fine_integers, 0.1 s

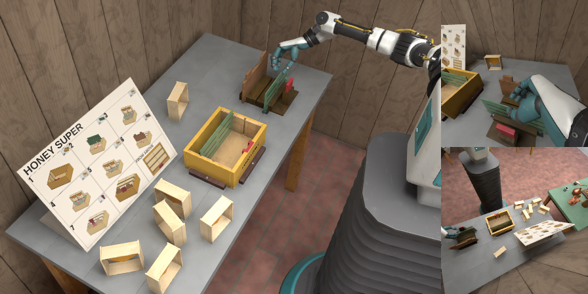R 470 -515 143, 16 63 -76, 98 -18 5, 18, tips 15 30 124, 21 64 126, 4 63 126, -12 64 122, -28 66 110. Base. Camera 310 752 1163, 19 -62 -76, -96 -30 0
47008,-51490,14321,-20004,-16996,-7821,1815,1523,3028,12420,2098,6351,12560,359,6334,12557,-1242,6358,12208,-2790,6573,10963,0,0,0

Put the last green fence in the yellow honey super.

47055,-51540,12123,-20109,-16939,-7843,1788,1536,3017,12420,2096,6358,12559,361,6341,12554,-1240,6364,12205,-2787,6592,10965,1,9,1
